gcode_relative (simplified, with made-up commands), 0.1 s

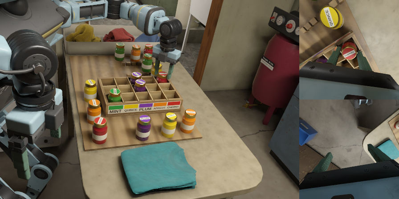R 379 -324 1040, 0 0 -100, 0 100 0, 110. L 527 415 872, 1 0 -100, 96 -27 1, 51. Base. Camera 625 -697 1470, -10 83 -55, 97 21 13

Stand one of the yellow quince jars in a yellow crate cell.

T2 G91 G1 X-1.0 Y0.3 Z9.0 A0.0 B0.0 C0.0 S58.2
